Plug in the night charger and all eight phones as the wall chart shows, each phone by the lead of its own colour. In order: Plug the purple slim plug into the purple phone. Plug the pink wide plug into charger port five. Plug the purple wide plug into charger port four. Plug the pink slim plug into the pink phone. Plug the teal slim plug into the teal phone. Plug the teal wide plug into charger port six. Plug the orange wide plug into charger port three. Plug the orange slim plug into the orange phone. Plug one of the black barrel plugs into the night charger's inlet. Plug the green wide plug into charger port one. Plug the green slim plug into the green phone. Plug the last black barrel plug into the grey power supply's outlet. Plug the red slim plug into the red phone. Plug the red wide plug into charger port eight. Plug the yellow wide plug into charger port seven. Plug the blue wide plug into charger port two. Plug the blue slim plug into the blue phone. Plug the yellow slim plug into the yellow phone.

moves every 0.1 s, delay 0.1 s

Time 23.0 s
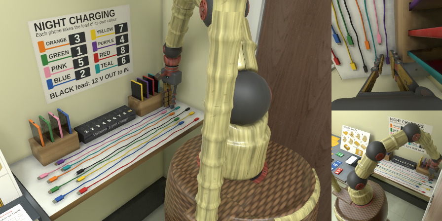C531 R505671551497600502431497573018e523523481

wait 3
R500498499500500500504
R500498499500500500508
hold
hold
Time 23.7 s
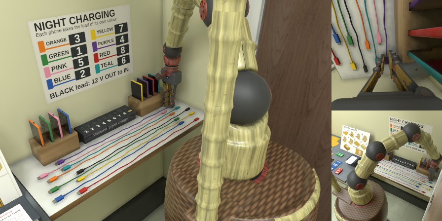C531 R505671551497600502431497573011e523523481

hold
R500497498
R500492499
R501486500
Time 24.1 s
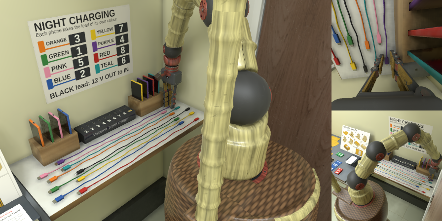C531 R505671551497600502431497573020e523523481

R505482503
R509482506499500499500
R511483509498500498500
R509486509498500498500
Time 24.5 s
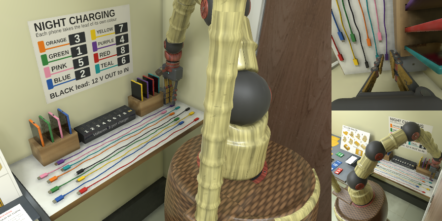C531 R507666553498600502431497573020e525520480

R506491505
hold
hold
hold
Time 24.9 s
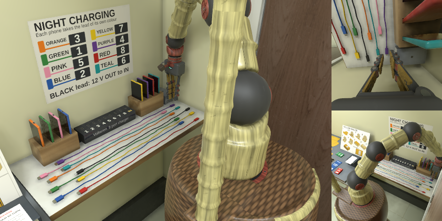C531 R510662555499600500431500573020e526520481

R495503494501502500500
R490509489501503500500
R489512486501504500500
R492510489
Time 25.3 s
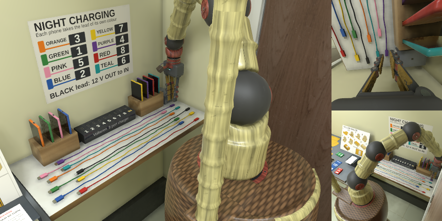C531 R508664554499600500433499574020e524521480

R496509494501502501500
R498508497
R500508499
R500506499
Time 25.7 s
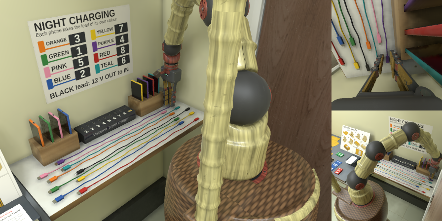C531 R506669551499600501435498576020e523522480

hold
hold
R500498499
R500498499500500500490
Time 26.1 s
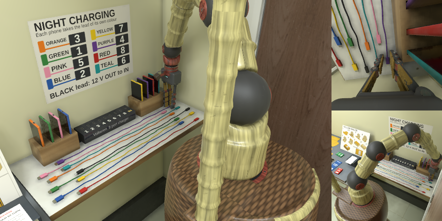C531 R506671551499600501435498576020e523524481

R500499499
R500498499
hold
hold
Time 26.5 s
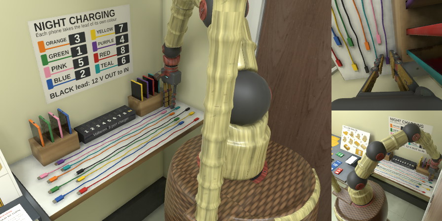C531 R506671551499600501435499576020e523524481

hold
hold
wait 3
R500498499501500500505
hold
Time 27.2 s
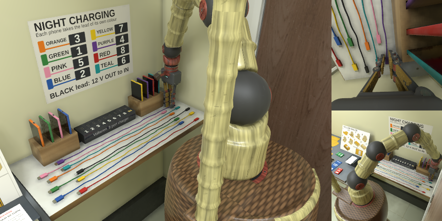C531 R506671551499600501435498576011e523524481

hold
hold
hold
hold
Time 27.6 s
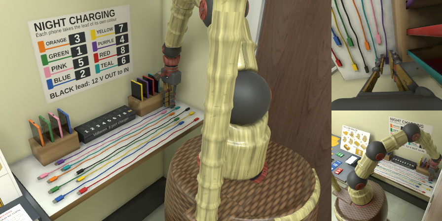C531 R506671551499600502435498576017e523524481

R500499498
R500500498
R500501498
hold
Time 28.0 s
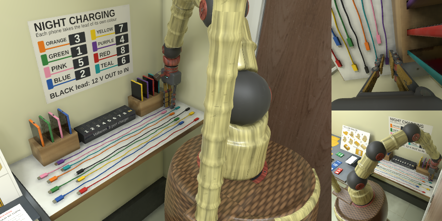C531 R505672551499600502435498576017e523524481

hold
R500500499500500500493
hold
hold
hold
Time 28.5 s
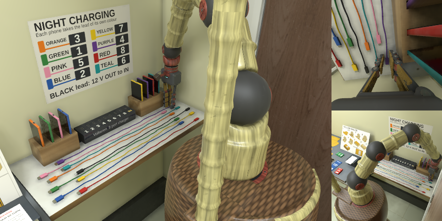C531 R506672551499600501435498576016e523524481

R500499499
hold
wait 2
R500498499500500500505
hold
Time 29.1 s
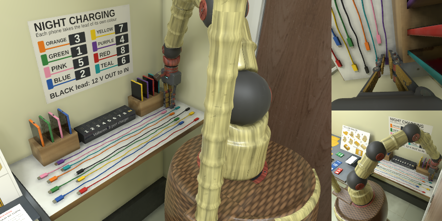C531 R506672551499600501435498576011e523524481

hold
R501498499
hold
R501500499500500500497
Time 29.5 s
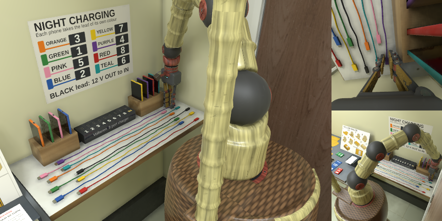C531 R506672551499600501435498576015e523524481

hold
hold
hold
hold
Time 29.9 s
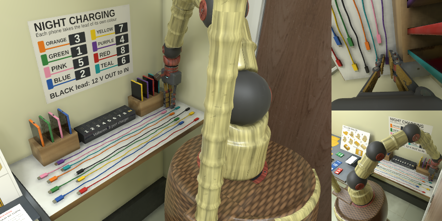C531 R506672551499600501435499576012e523524482

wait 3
R501485499
R501470498
R502452498
R502444495
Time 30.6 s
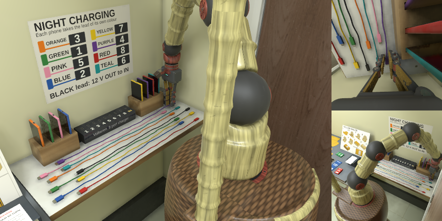C531 R506667551499600501435499576011e523521480

R503439496
R502440497
R502441497
R502441497
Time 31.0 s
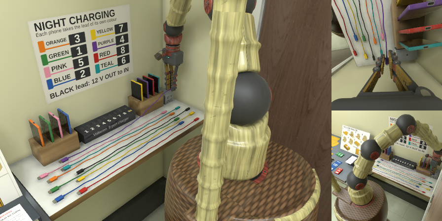C531 R507645550499600502435498576011e526507470

R503440497
R503440497
R503440497
R502441496
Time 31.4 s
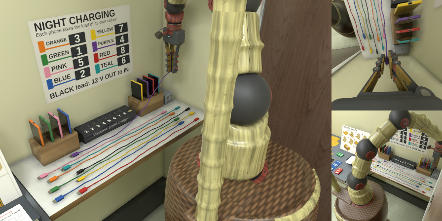C531 R508621549499600502435498576011e529496461

R499442494
R495449489499499500500
R484478479497498502500
R473510470495498504500
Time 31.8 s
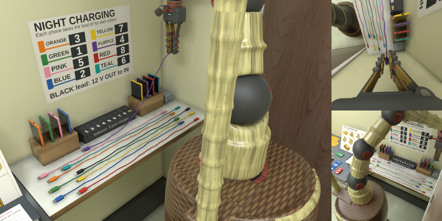C531 R508599547499600502435498576011e530488452

R466531466494498504500
R466533467495497504500
R466533466495497505500
R468532465496498505500
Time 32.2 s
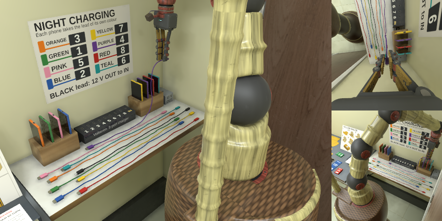C531 R495608535494600495432500574011e527488450

R468532465496498505500
R467532466495497505500
R466533468495497505500
R464532474494498506500
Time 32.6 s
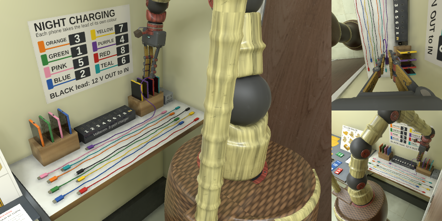C531 R482621521488599488430500571011e521491450

R463526488492499508500
R462519505490499511500
R464510522489499512500
R470504531489500512500
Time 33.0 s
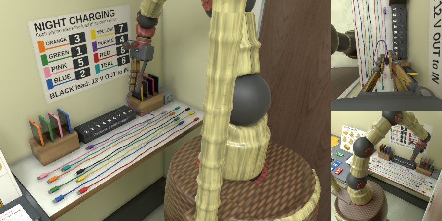C531 R467633516480595477428501569011e515499458

R485500536492500510500
R500499534495501507500
R509497526498501504500
R511495515
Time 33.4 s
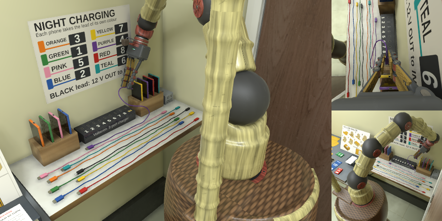C531 R459634530468588466428501569011e513512472

R508493507
R506491505
R504491504502500498500
R503490503505500496500
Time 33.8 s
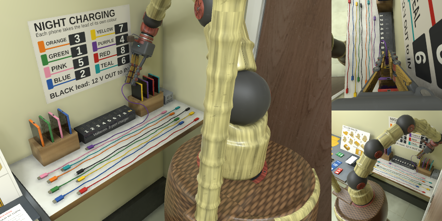C531 R463632534467588466428500570011e515514475

R503490502509500492500
R503491501512500489500
R503493501513500487500
R502495500514500486500
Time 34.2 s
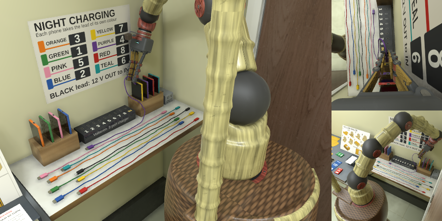C531 R464630536475594475428500569012e514509470

R502497501514500486500
R501498500514500487500
R500498499509500491500
hold
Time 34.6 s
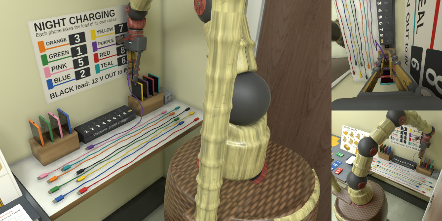C531 R465629537493600493428500570012e509503462

hold
hold
R501499499
hold
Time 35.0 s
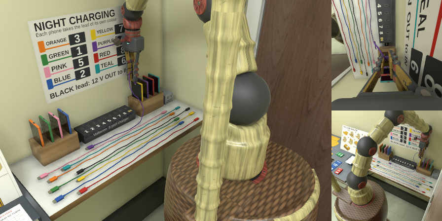C531 R465629537497600496428500569011e508502460

R500497499500500500494
R498491496500500500494
R497482495500500500494
R502472500500500501500
R509468508499500502500
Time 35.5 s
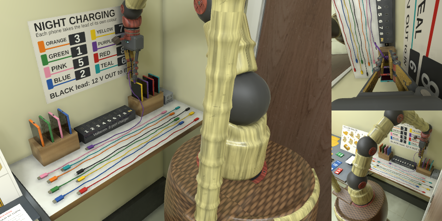C531 R464626536497600496428500569011e509501459

R520477521496500505500
R528493528495500507500
R523510524496500505500
R513516513
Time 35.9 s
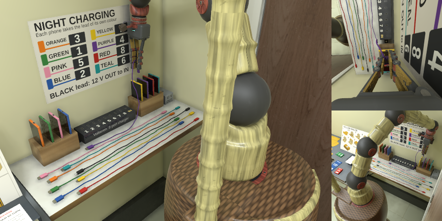C531 R470618543491599492428499569011e514501462

R503512502
R500502497501500500500
hold
hold
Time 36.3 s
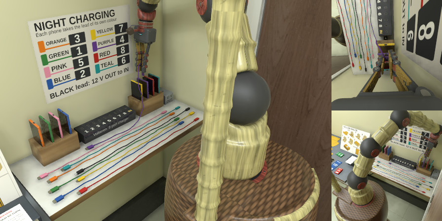C531 R473623546489599491428499569011e515504466

R501499500
hold
hold
R499498499
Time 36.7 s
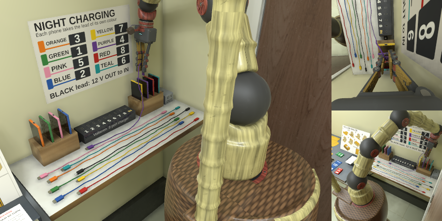C531 R474623547489599491428498570011e515504466

R499498499
hold
hold
hold
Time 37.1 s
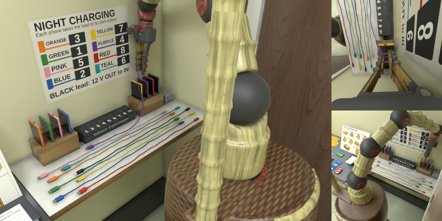C531 R473623547489599491428498569011e515504466

R499503496498500502500
R498507495496500504500
R499509496496500504500
R500507498
R500505498
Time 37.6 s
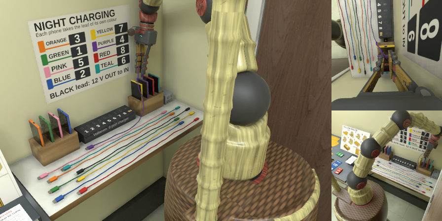C531 R473626546485598487428499570011e516506468

R500506497
R500509497
R500512498
hold
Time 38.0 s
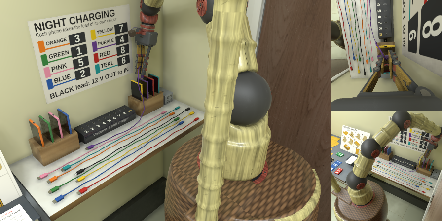C531 R473626546484598487428498570011e516507469

hold
hold
R499507497
R500503498
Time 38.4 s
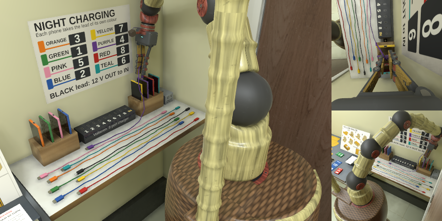C531 R473626546485598487428498570011e515507469

R500499497
R500496496
R500495496
R500496497501500500500
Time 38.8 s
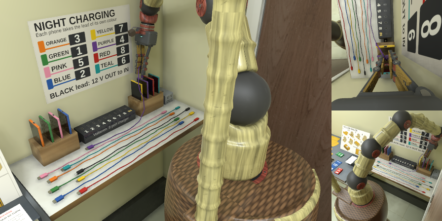C531 R473626546485598486428499570011e516507469

R501498497
R501502497
R500504498
R500505499
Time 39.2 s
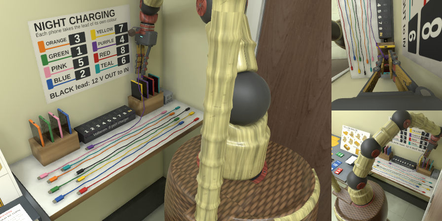C531 R473626546485598487428498570011e516506468

hold
R500504498
hold
hold
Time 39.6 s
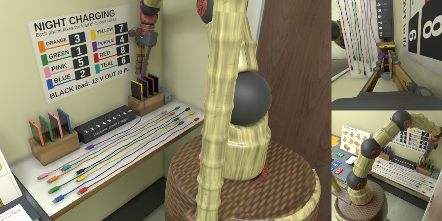C531 R473626546485598487428498570011e516507469

R499500498
R499496498
R499495498
hold
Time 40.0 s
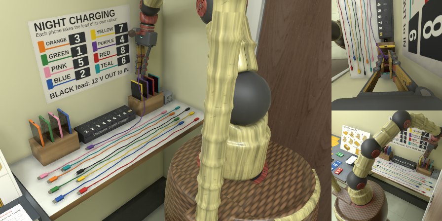C531 R473626546485598487428498570011e515507469

hold
hold
hold
hold
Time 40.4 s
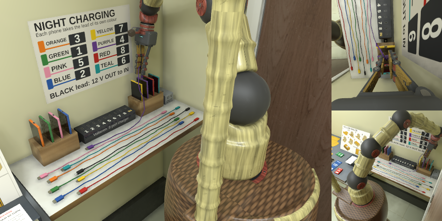C531 R473626546485598487428498570011e516506468

R500499499
R500500498
R501502498
R501503498
R500504499
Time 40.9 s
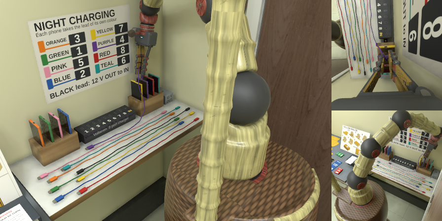C531 R473626546485598487428498570011e516506468

R499504499
hold
hold
R500503498
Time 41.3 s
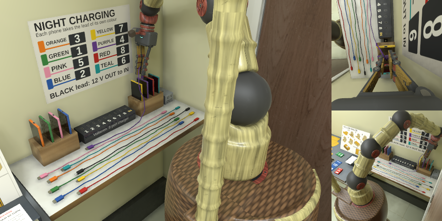C531 R473626546485598487428498570011e515507469

R501503497
R501503496
hold
R499502497
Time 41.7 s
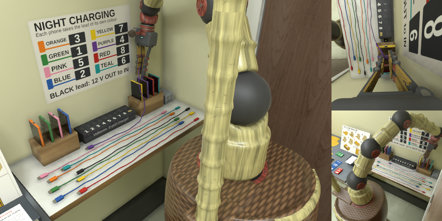C531 R473627546485598487428498570011e516507469

hold
R500502498
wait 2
R500502497
R499502498
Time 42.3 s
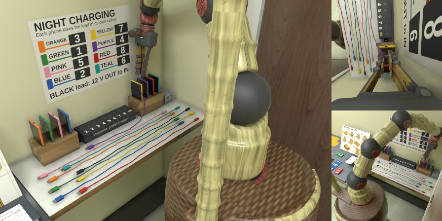C531 R473627546485598487428498570011e516507469

R499502499
hold
R500503499
R501503499
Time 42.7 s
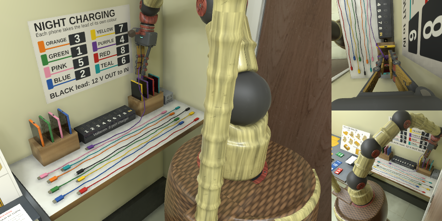C531 R473626546485598487428498570011e515507469

R502502499
R502502498
R501502497
R501502496
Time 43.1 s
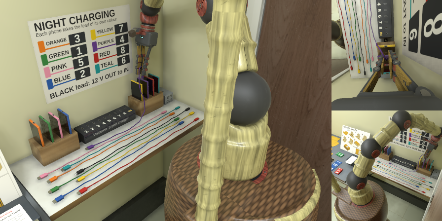C531 R473627546485598487428498570011e516507469

R501502496
R501502495
R500503495
hold
